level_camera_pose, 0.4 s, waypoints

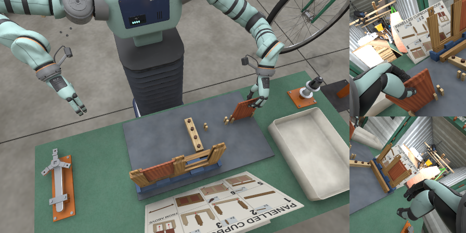R -310 551 323, 12 98 -16, 59 -20 -78, 29, tips 13 19 104, 18 60 105, 4 60 106. L 284 683 413, -32 94 -11, -30 1 95, 9, tips 13 -28 105, 18 -50 106, 3 -50 105. Base. Camera 832, -1 89 46, 100 2 0
R423638331512598484559480422029t500500500i500500500m500500500 L571671353468594489470501595009t500500500i500500500m500500500 B500500500

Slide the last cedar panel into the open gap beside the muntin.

R422638331512598484559480422029 L571669353468594489470501596000t501485495i499508497m501506498 B500501500
